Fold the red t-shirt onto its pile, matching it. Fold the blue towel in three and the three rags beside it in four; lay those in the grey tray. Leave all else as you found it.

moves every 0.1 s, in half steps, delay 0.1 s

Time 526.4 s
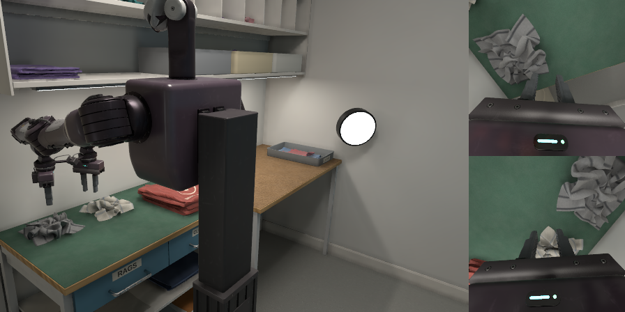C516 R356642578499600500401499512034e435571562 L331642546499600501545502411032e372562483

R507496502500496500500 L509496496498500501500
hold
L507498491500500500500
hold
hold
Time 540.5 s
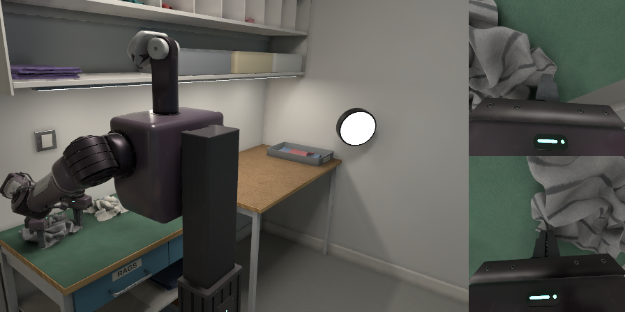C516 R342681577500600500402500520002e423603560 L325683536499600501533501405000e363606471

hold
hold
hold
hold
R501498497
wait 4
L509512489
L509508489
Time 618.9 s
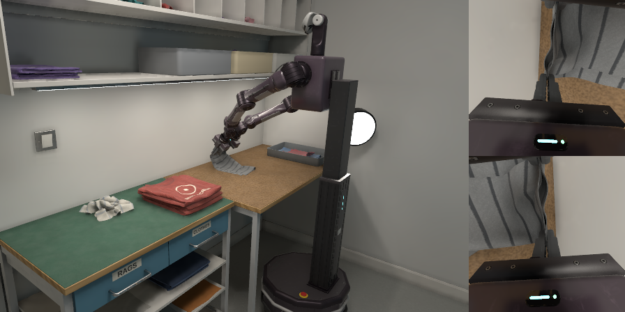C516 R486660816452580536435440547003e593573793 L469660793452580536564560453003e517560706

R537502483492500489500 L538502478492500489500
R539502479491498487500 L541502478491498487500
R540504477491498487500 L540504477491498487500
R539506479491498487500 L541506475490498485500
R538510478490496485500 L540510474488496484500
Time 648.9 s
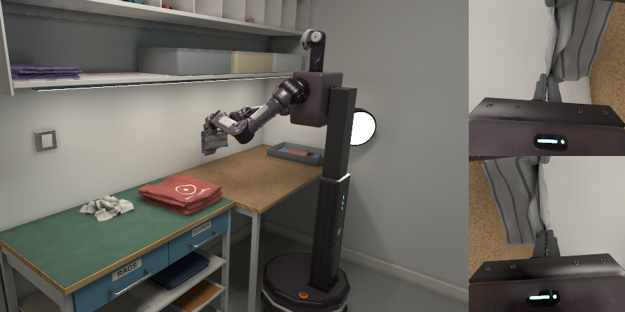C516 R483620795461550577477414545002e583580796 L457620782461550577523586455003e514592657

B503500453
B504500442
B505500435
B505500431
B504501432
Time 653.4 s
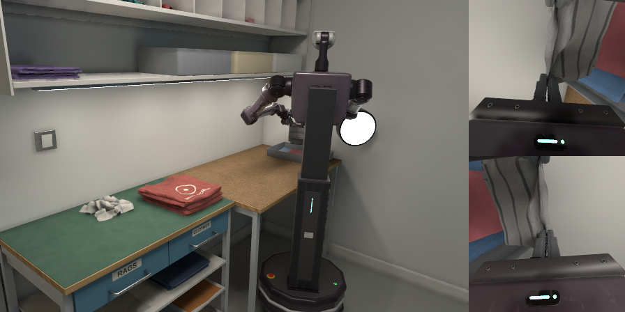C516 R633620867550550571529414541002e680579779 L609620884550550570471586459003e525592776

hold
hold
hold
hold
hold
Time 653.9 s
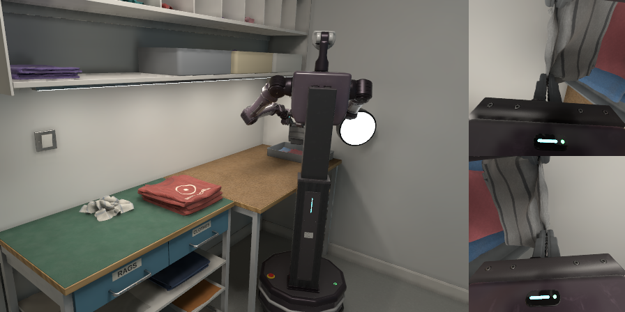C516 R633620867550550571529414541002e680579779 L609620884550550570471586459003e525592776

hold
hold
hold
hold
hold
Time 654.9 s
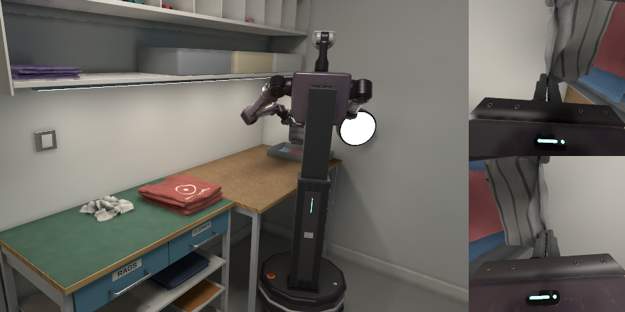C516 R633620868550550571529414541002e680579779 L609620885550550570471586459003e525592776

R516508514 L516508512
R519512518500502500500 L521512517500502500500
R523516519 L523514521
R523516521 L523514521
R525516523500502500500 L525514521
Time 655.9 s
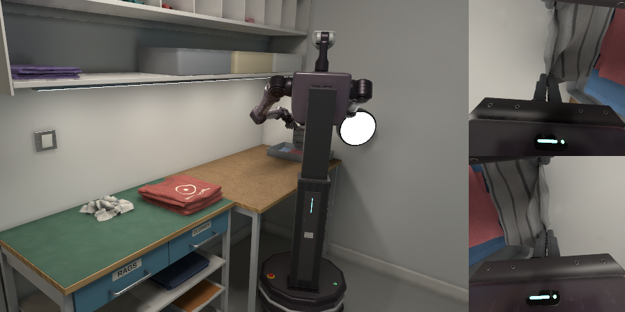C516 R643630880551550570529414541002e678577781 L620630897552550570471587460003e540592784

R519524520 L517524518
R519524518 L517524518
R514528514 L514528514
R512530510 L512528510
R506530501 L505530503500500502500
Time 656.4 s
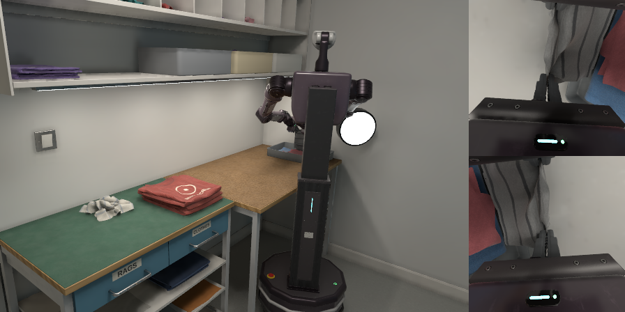C516 R647638886551550570529414541002e674577781 L625638902552550570471587460003e549591788

R501526492498502502500 L497526494498500502500
R489520479497502505500 L489520479496500503500
R481516468495500505500 L481514468495500505500
R481514464493500505500 L477512465493500507500
R481514466493500505500 L479514467491500507500
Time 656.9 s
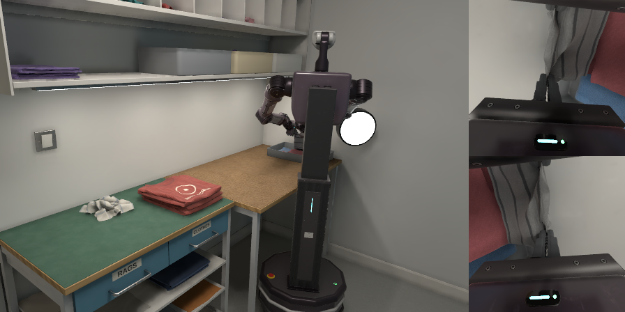C516 R645644882550554568532416543002e671580780 L622644899550554568468584457003e549592787

R481516466493500507500 L479518469491500505500
R481516466491500507500 L481518468493500505500
R481518468489500508500 L481518468491500507500
R481520468489500508500 L481520466489500508500
R481522468489500508500 L479522469489500508500
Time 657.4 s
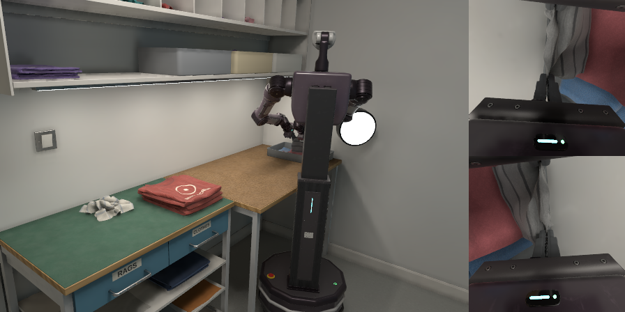C516 R639650874546563563537422550002e672584777 L616650890546562563463578450003e542594783

R484526470489500508500 L482526470489500510500
R484526472489500510500 L484526472487500510500
R486528472487500510500 L484526474485500510500
R486528474485500510500 L484528476485500510500
R486530476485500510500 L486528476487500510500
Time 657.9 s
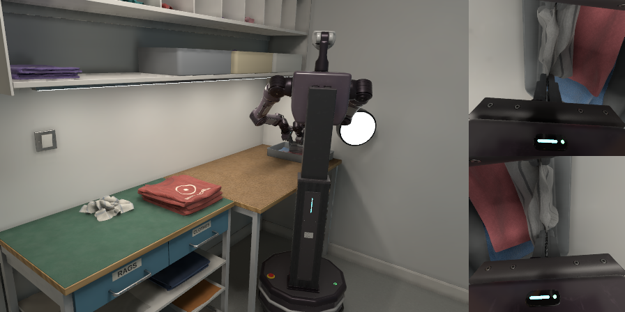C516 R634658866540573555543432559002e671588774 L611657883540573555457568441003e539594782

R487528478485500510500 L486528476485500510500
R489528477485500510500 L487530478486500512500
R489528479485500510500 L489528479486502512500
R489528479486500512500 L489528481485500510500
R491526481488500512500 L492524483485500510500
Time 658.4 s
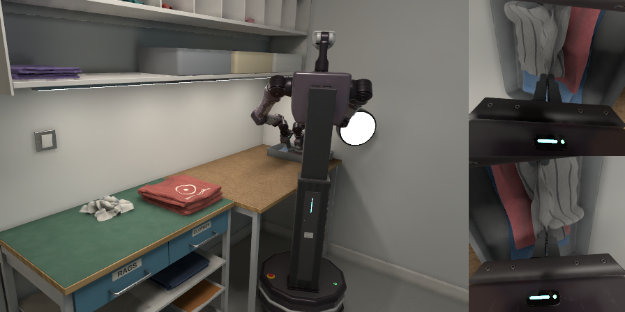C516 R629666861533584544549445567002e667591772 L607666878533583544450555433003e542594784

R493526483487500510500 L491526481485500510500
R493520483487500508500 L492520485487500510500
R494514485489500508500 L492514487489500508500
R497510490493500507500 L494508489493500507500
R499506492495500505500 L499504492497500505500
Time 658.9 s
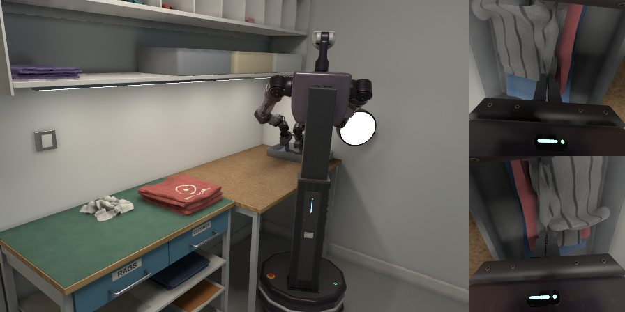C516 R627672858525591534554457573002e664591771 L604672875526591534446542427003e547592787

L499502494498500502500
R501498496
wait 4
R503496495
hold
hold
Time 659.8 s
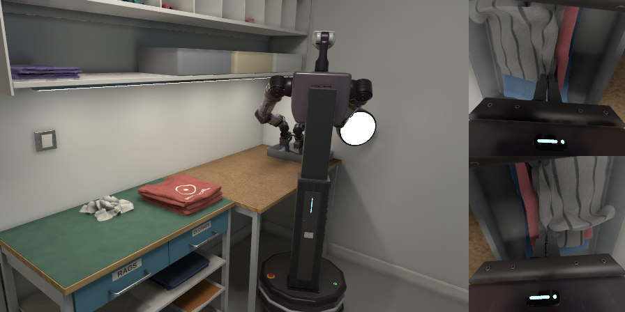C516 R627673857524591533554459574002e663591771 L604673874524591533446541427003e548592787

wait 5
R501494494500500500510 L499494494500500500510
R499490490500500500522 L497490490500500500521
R496488486 L492488487
R494488485500500500532 L492488487500500500531
R494488485 L494486487
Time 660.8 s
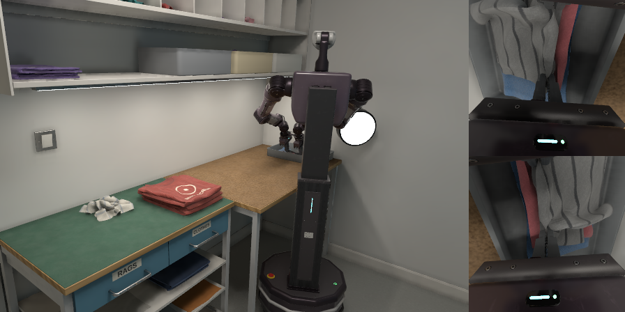C516 R626671856524591533554459574005e664592770 L603672873524591533446541427011e545592786

R496484486500500500517 L494484487500500500510
R496476488 L496476488
R497466490 L497466490
R499458494502500500500 L501458494502500500500
R504456499504500497500 L504456499504500497500
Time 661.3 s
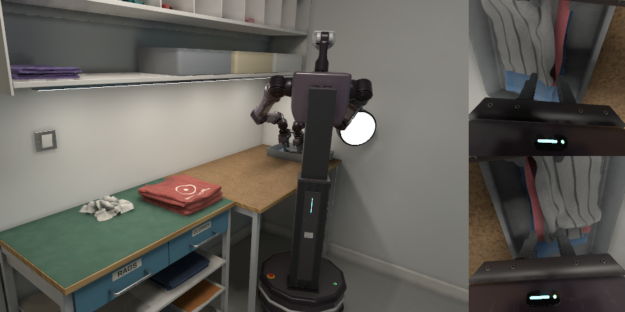C516 R624666853524591533554459574036e666594769 L601666870524591533446541427036e540592785

R506462501504500497500e501490510 L504460501
R504468501504500497503 L504468501502500498503
R504480499 L502482500
R502492498 L502492498
hold
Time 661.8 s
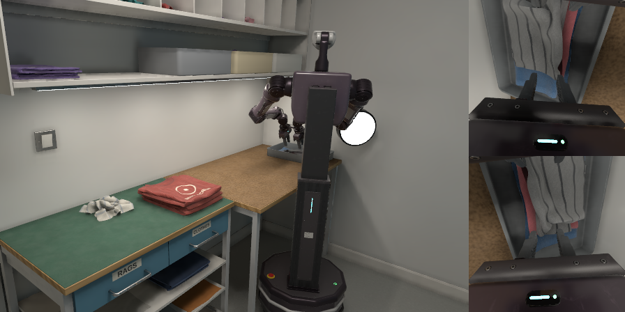C516 R625657854526590536553456572036e668594769 L602658871526590535447544427036e538591785

hold
hold
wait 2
R502498500500500500497 L495496497
R503500504500498500493 L492492497502500500500
R503500510502494500500 L486490500
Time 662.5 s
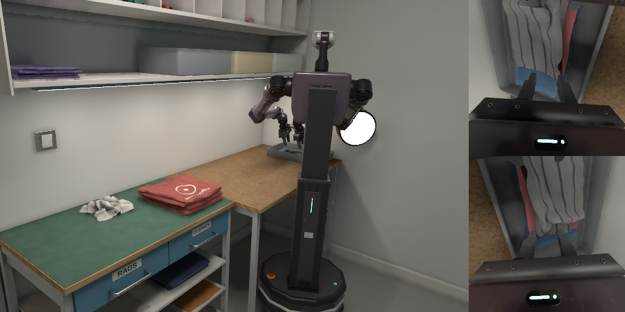C516 R625657854526590535553456573038e668594769 L601657871526590535447544428039e538591785

R502500512504494499494 L482486501
R504502514502494498500 L478484501
R504502516502492498495 L476482501502500500500
R503500518504490499500 L474482500
R502502516504490499495 L476482499502500500497
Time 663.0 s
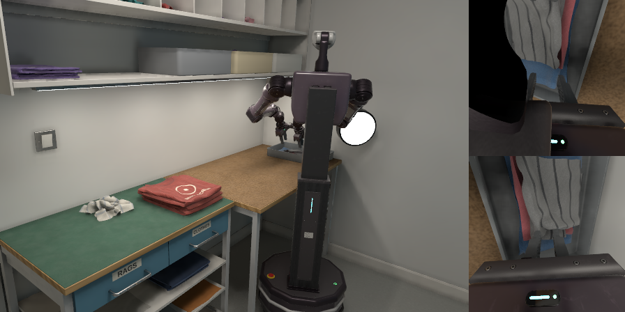C516 R625658859525589539547454575021e668591772 L595653872527589536447545428039e534590784

R504502516504492499500 L476484499502500498497
R504502516502492500495 L476484499
R504502516502492498500 L474482502
R502502516504492497497 L476482501502500500500
R504504516504492499500 L476484499
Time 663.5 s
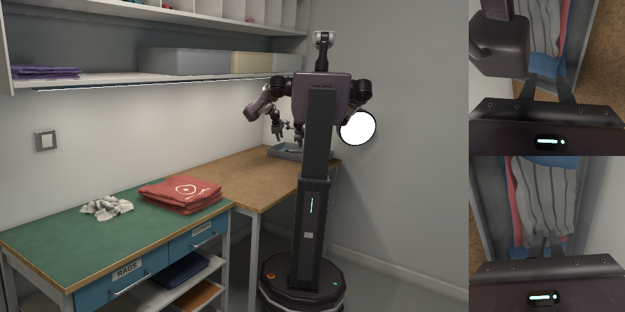C516 R625659864523587543540451577007e668588774 L588649873528589537447546429036e529588783

R504508516504492499500 L477486497
R504516514502492500500 L482486499
R502520512502492500500 L482488499
R501524510502492500500 L483488496
R503526510504492499497 L483488494
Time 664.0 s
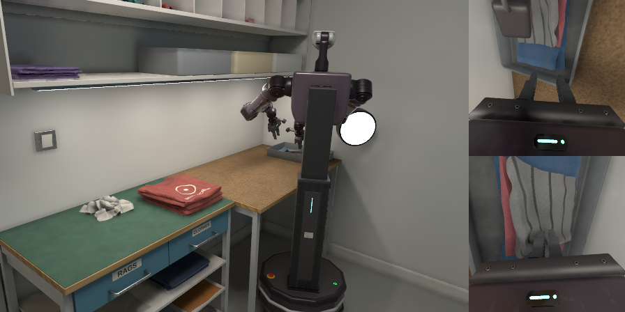C516 R626664869520586547534449579007e665586776 L581646873528588538448547429036e525587781

R501524510504492499500 L481490495
R503522510502494500500 L483490496
R508516503500498500500 L488490498
R515512494498504502500 L492492497
R522508485496510503500
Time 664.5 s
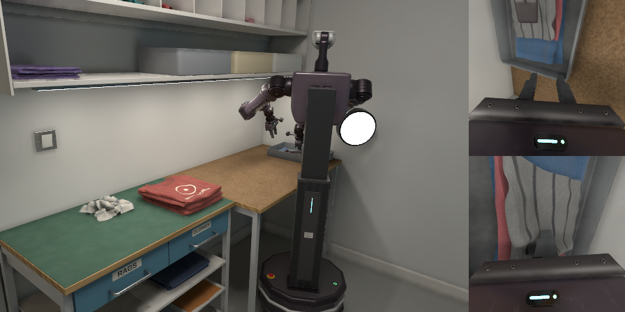C516 R627671872519585549530448580000e658584776 L576644873528588538448547429036e522585780

R527502480494514503500
R529500478492516503500
R529500478492516503500
R527500478494516503500
R527500478495518505500
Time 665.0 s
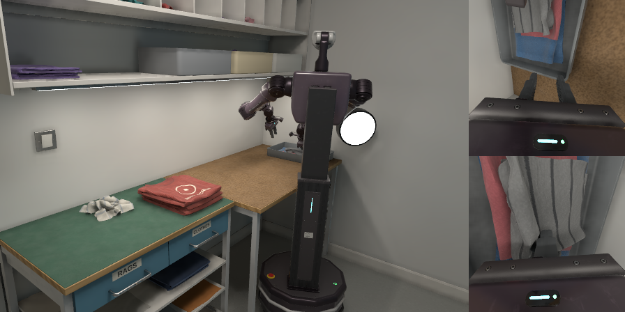C516 R633673868522589541542454578000e661585776 L576644873528588538448547429036e522585780

R525500476495518505500
R525496478494516503500
R520490481494512503500
R516484486496508503500
R506476489498504500500
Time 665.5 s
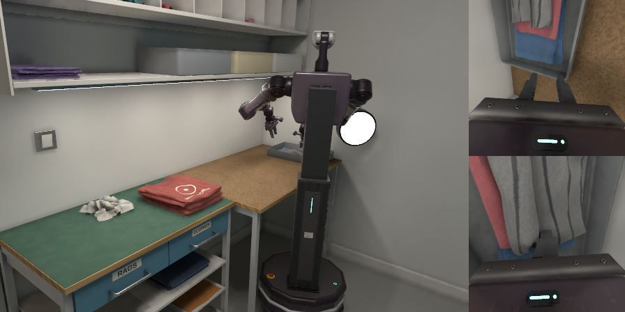C516 R639672864524591533555459573000e667588774 L576644873528588538448547429036e522585780

R503470492
R497468492
R495470491500500500509
R490472487
R486474484500500500514
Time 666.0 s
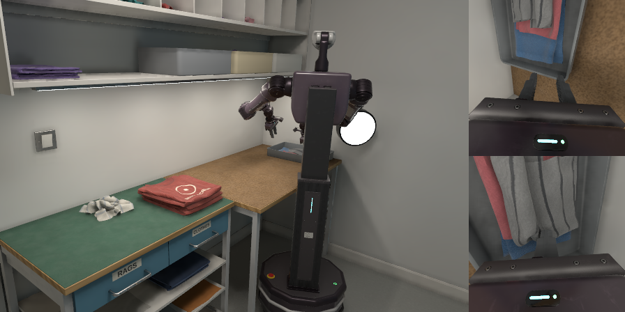C516 R638665862525591532555459573000e671590773 L576644873528588538448547429036e522585780

R484476484
R486476484500500500504
R486478486
R490482487
R493486491
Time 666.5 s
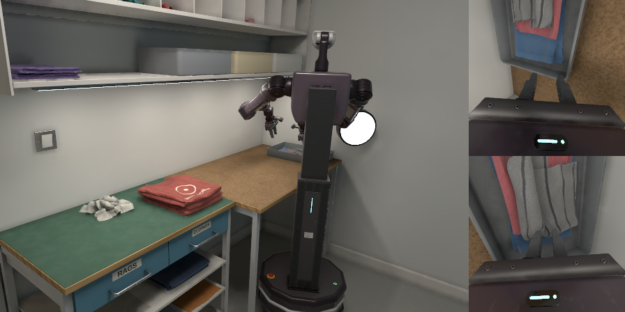C516 R634659859525591532555459573018e671592772 L576644873528588538448547429036e522585780

R495490493
hold
R501498496500500500503
hold
hold
hold
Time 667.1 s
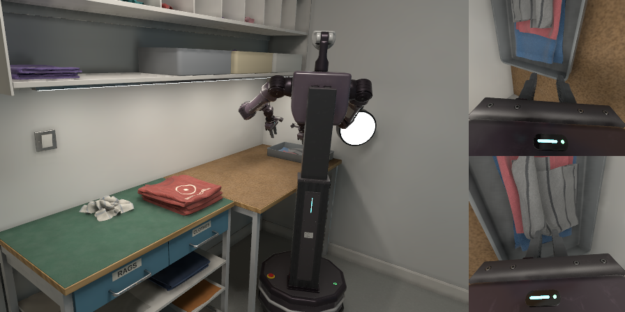C516 R632657858525591532555459573018e671592771 L576644873528588538448547429036e522585780

hold
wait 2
R495492491502500500500 L499498496
R485486482502500500503 L499496492
R476478471502500500500 L500496488
R469474464502502500506 L500496486
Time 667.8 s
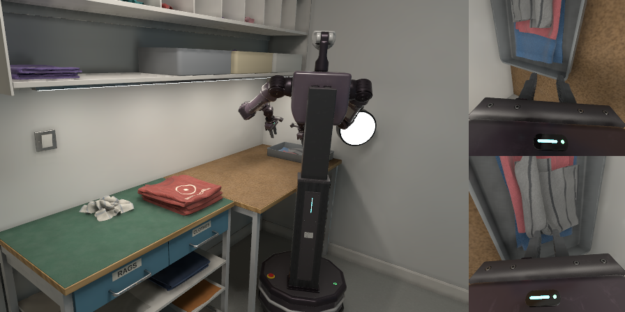C516 R631656857525591533555459572021e671593770 L576644873528588538448547429036e521585780

R464470461504502497500 L498494484
R460468457504502497503 L498494484
R458466458504500497500 L498496484
R460468457504500497503 L498496484
R464470461502502498500 L498496486
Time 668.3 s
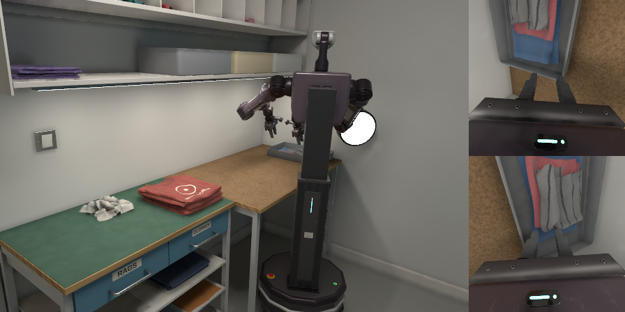C516 R620648847527590535555456571030e667598765 L575643869528588538448547429036e519585778

R471474468502502498500 L500496486
R478482477 L501496490
R488488484 L501496494
R495494491502500500500
L501498496
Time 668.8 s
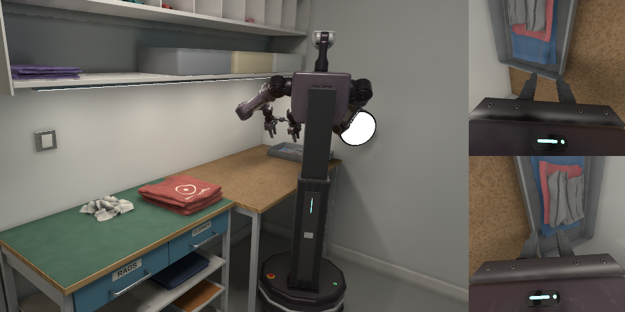C516 R612642839529589536555454569033e662600762 L575642867528588538448547429036e517585776

R504498497500500500500
hold
hold
hold
hold
R500500498
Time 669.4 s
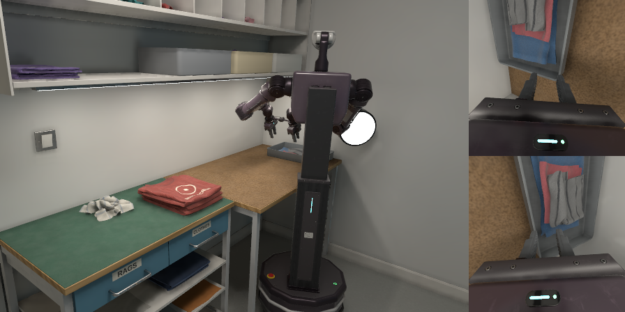C516 R612642839529588537555453569033e662600762 L575642866528588538448547429036e517585776

hold
hold
hold
R506500499500500500503 L510500499
R512504502498500500505 L520502497500500500503
R519506507 L530506498498500502500
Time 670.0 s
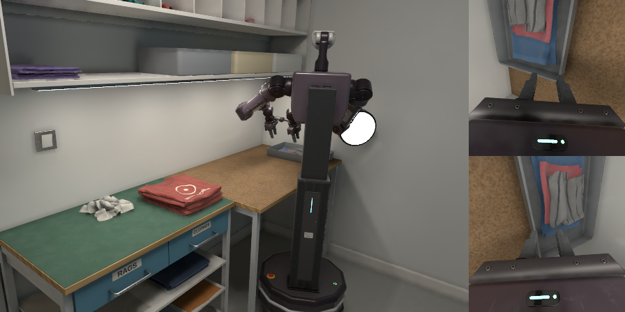C516 R612643839529588537555453569033e662600763 L576643866528588537448547429036e517586776

R522508509498498502509 L538508499496500503506
R526510510497498505500 L546508497496500503500
R528510512497498505504 L548510497496500503504
R530512512496498503500 L548510497498500502500
R528512512496498503503e508488515 L548512495496500503504
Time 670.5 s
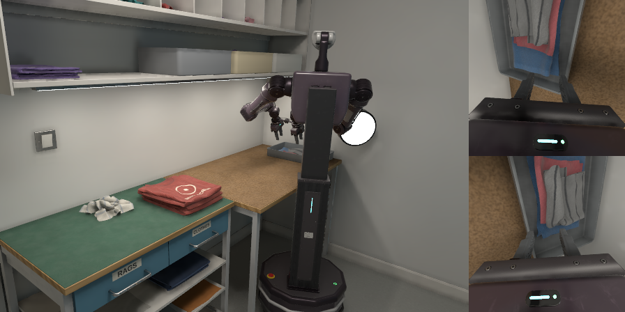C516 R619646843526590534555457572046e665600763 L587646867526590535447543427046e525587781

R528510512e508488515 L548510497496500503500
R528510514496500503504e512492510 L548510497497500505503
R528512512496498503500e511494508 L550512497
R528512512497498505503 L550510497498500502503
R528512512 L546514497496500503500
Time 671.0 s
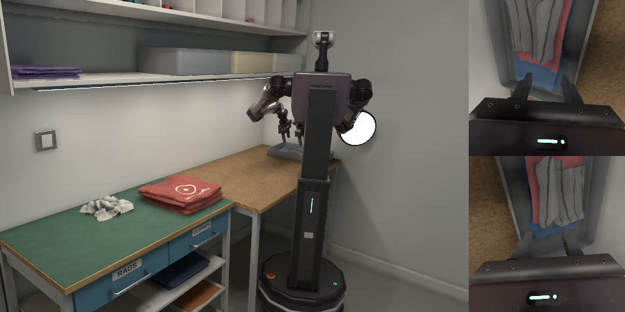C516 R626650847524592532555461574056e669599765 L600650866523592532445540426056e535589785

R526516514496500503500 L541514504494500503500
R523526517493500505500 L532526510493500505500
R519534520493500505500 L523534517493500505500
R514532516495500505500 L514534516495500505500
R512528512495498505500 L512526512495500505500
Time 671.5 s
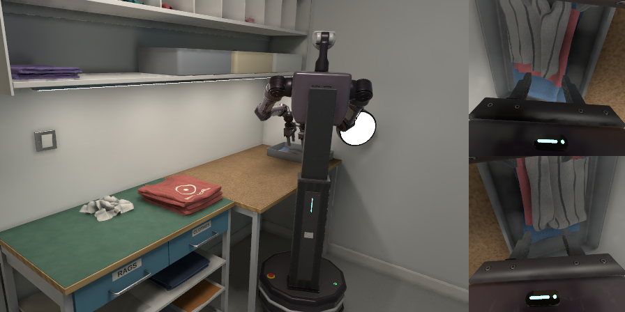C516 R632657853520594526556467576056e671596768 L609657870520595526444533424056e547588791

R509518507497498505500 L509518507497500505500
R507510503498500502500 L507510503
R504504499 L502504500
R500500498 L500498498500500500500
hold
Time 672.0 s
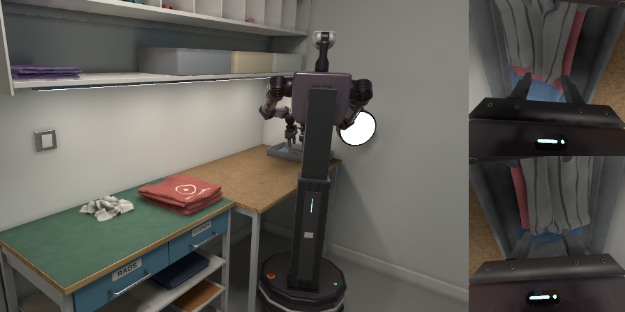C516 R634661855518596524557470577056e670594770 L611661872517596524443530423056e554586793

hold
hold
hold
L503498495
hold
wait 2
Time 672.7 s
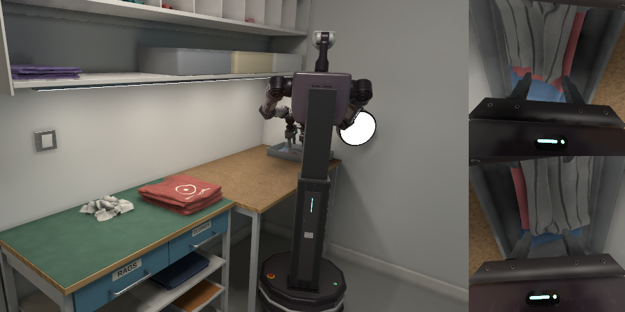C516 R634661855518595524557470577056e670594770 L611661872518596524443530423056e554585793

R501502496 L501500496
R501506496498500502497 L502506498
R501512496 L502512498498500500500
R499516496 L500514498
R497520496 L499518496
R499522494 L499520496500500502500
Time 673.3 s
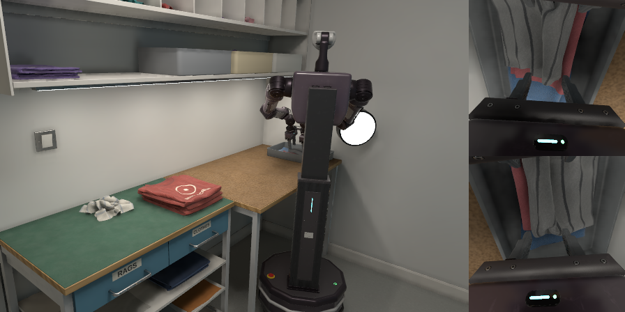C516 R634664854517596523557472577056e670594770 L611664872518596523443529423056e556585793

R497522494500500500497 L502520498
R499522494498500500495 L502518498
R499518496 L499518496
R499514494 L499514496498500500500
R499510494 L501510496
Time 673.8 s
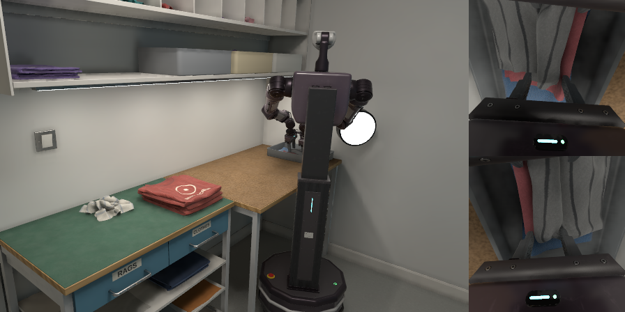C516 R633671854517596522557472577048e668593771 L611670872517596523443528423056e558586793

R499506496 L502504498
R501502496
hold
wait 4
L499498494
hold
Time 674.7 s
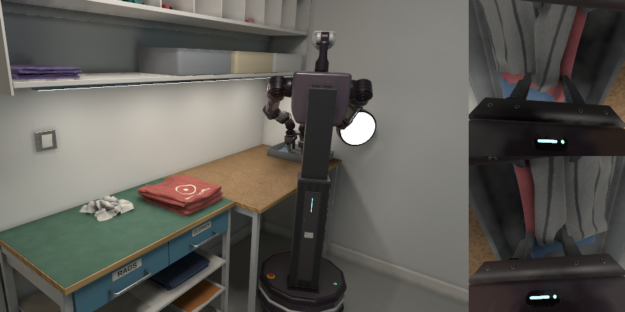C516 R633673854517596522557472577048e668593770 L611672872517596522443528423056e560585794

hold
hold
R501498496500500502493 L501496496500500500492
hold
hold
hold
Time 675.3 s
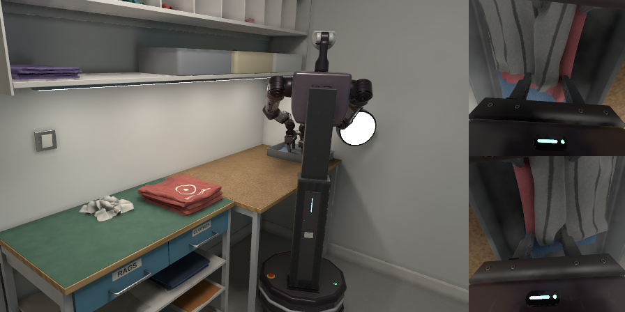C516 R633673854516596522557473577046e668593770 L611672872517596522443527423056e560585793

hold
hold
R500498498500500500492 L499498496500500500492
hold
hold
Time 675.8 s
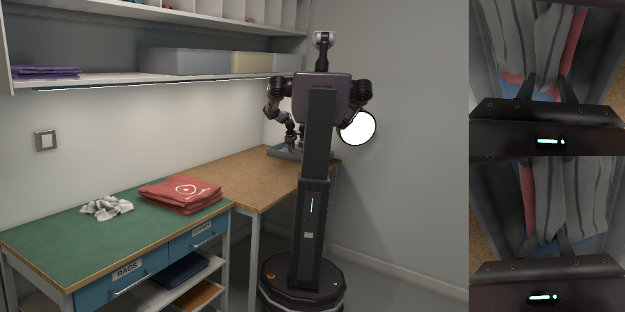C516 R633673854516596522557473577033e668593770 L611672872517596522443527423040e560585793

hold
R503498495500500500494 L501496496502500502492
hold
L499498496500500500500
hold
